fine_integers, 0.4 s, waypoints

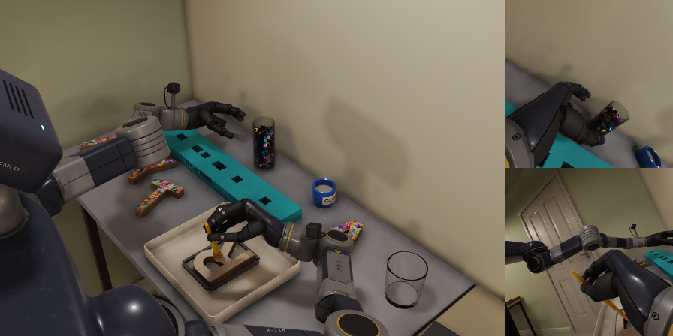R 388 27 180, -89 44 -16, 31 81 50, 4, tips 16 35 125, 21 55 126, 5 53 124, -12 51 121, -28 50 109. L 734 360 118, 49 -79 -38, -85 -53 0, 84, tips 15 2 124, 24 -96 126, 6 -96 125, -10 -40 66, -21 -39 59. Base. Camera -89 -632 926, 53 60 -59, 73 -68 -2
38819,2656,17975,621,-17854,-7186,371,1602,3518,12468,2145,5466,12618,452,5311,12432,-1219,5058,12143,-2766,5003,10871,73405,36042,11758,19502,-10871,13130,8385,1534,243,12417,2377,-9634,12565,582,-9650,12524,-1019,-3983,6605,-2112,-3945,5916,0,0,0

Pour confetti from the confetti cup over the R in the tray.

46026,8251,17975,591,-17930,-7299,0,1633,5252,11868,2091,4526,12280,449,4856,12268,-1210,4890,12055,-2750,5078,10967,73405,36095,11698,19491,-10869,13133,8352,1520,249,12392,2376,-9572,12570,588,-9648,12526,-1030,-3990,6577,-2079,-3945,5914,-22,26,0
